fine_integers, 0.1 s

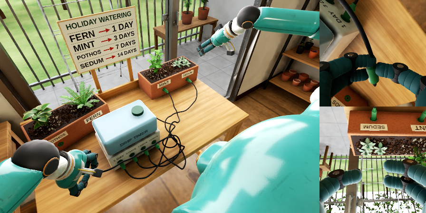R 571 -343 236, 66 7 -75, -10 99 0, 26, tips 0 -22 130, 12 21 131, -12 21 131. L 374 286 109, 26 -21 -94, -64 69 -33, 2, tips 0 12 129, 12 -4 130, -12 -11 132. Base. Camera 48 233 616, 61 -38 -70, -55 -83 -2
57062,-34342,23641,-1208,24145,526,2648,0,-2233,12957,1151,2141,13100,-1152,2110,13087,37356,28650,10895,-10862,27294,-4429,225,0,1156,12875,1152,-410,12972,-1151,-1147,13217,0,0,0

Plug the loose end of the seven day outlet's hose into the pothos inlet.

57074,-34328,23641,-1208,24145,524,2638,0,-2207,12961,1152,2136,13111,-1151,2149,13106,39659,29721,9571,-9799,27595,-4976,0,0,49,12265,1151,215,12506,-1152,302,12410,21,1,-3
